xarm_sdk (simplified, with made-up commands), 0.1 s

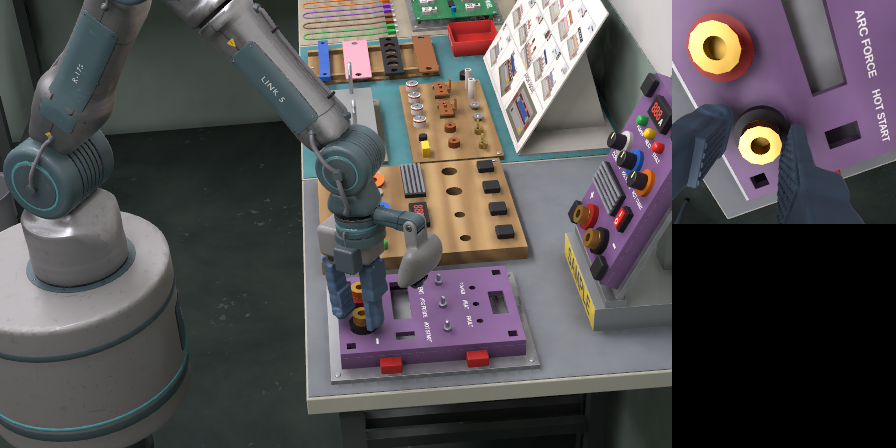R 395 -354 858, 3 -8 -100, 59 -81 8, 37. Base. Camera 1 -1546 1827, 24 81 -54, 94 -33 -7
arm.set_servo_cartesian([395.4, -354.4, 858.5, 175.3, 1.1, 35.9])
arm.set_gripper_position(352)
base.move(0.0, 0.0, 0.0)

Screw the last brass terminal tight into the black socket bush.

arm.set_servo_cartesian([400.6, -348.5, 858.0, 175.3, 0.5, 64.9])
base.move(0.0, -0.1, 0.0)
